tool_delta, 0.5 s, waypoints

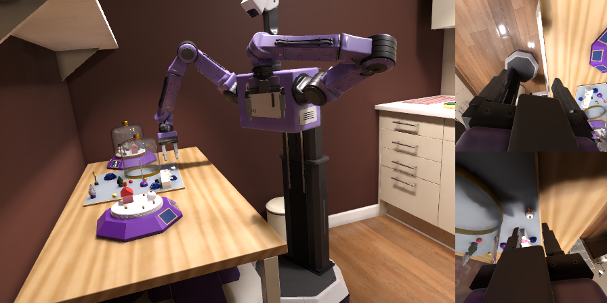R -314 382 1512, 11 91 -41, 97 0 26, 44. L 110 155 1037, 0 100 0, -99 0 11, 94. Base. Camera 459, -3 24 97, 99 10 0

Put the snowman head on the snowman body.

R517500544502500503500 L500500500 B500500500
